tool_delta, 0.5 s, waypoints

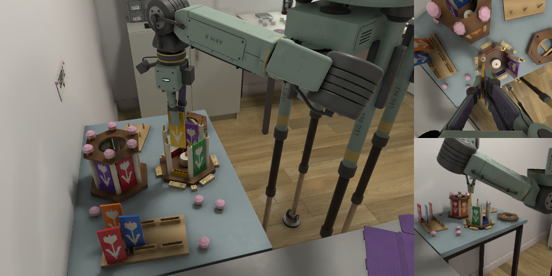R -80 407 648, -1 100 -1, 26 1 96, 3. Base. Camera 617, 0 59 81, 100 1 0

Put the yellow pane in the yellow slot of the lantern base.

R500501581500500500497 B500500500
